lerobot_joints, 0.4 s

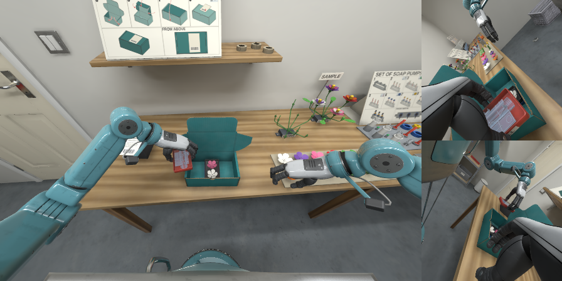R joints 8 72 -11 132 91 -58 -37, 346 -237 163, 9 6 -99, 27 96 9, 40, tips 15 20 124, 21 74 125, 4 74 125. L joints 41 31 -32 114 65 -84 -30, 446 106 160, 11 -2 -99, -20 98 -4, 60, tips 15 -9 124, 21 -83 125, 4 -84 126. Torso joints 312. Base. Head 0 48. Camera 145 0 586, 67 0 -74, 0 -100 0
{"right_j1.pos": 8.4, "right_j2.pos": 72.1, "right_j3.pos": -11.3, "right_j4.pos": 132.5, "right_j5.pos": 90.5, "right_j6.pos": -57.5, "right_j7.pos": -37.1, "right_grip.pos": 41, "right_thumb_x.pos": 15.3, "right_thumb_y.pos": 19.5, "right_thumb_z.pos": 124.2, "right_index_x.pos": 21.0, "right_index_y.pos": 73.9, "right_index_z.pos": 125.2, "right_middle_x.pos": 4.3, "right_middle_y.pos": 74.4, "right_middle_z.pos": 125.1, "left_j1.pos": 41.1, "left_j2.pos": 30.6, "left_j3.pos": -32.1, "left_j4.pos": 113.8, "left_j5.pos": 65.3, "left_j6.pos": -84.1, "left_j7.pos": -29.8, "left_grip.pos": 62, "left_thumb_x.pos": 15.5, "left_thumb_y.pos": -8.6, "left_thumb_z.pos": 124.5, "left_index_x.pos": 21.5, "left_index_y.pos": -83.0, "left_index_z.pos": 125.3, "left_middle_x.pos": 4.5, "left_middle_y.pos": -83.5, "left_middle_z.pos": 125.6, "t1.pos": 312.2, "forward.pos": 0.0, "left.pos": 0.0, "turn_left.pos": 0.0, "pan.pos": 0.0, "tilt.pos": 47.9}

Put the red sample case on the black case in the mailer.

{"right_j1.pos": 8.3, "right_j2.pos": 72.1, "right_j3.pos": -11.3, "right_j4.pos": 132.5, "right_j5.pos": 90.6, "right_j6.pos": -57.4, "right_j7.pos": -37.2, "right_grip.pos": 41, "right_thumb_x.pos": 15.5, "right_thumb_y.pos": 19.7, "right_thumb_z.pos": 124.3, "right_index_x.pos": 21.0, "right_index_y.pos": 74.1, "right_index_z.pos": 125.2, "right_middle_x.pos": 4.3, "right_middle_y.pos": 74.9, "right_middle_z.pos": 125.1, "left_j1.pos": 47.2, "left_j2.pos": 17.2, "left_j3.pos": -42.5, "left_j4.pos": 101.2, "left_j5.pos": 60.8, "left_j6.pos": -83.7, "left_j7.pos": -34.2, "left_grip.pos": 46, "left_thumb_x.pos": 17.5, "left_thumb_y.pos": -43.6, "left_thumb_z.pos": 117.5, "left_index_x.pos": 20.8, "left_index_y.pos": -60.2, "left_index_z.pos": 121.3, "left_middle_x.pos": 4.6, "left_middle_y.pos": -71.5, "left_middle_z.pos": 123.6, "t1.pos": 312.4, "forward.pos": 0.0, "left.pos": 0.0, "turn_left.pos": 0.0, "pan.pos": 0.0, "tilt.pos": 47.8}
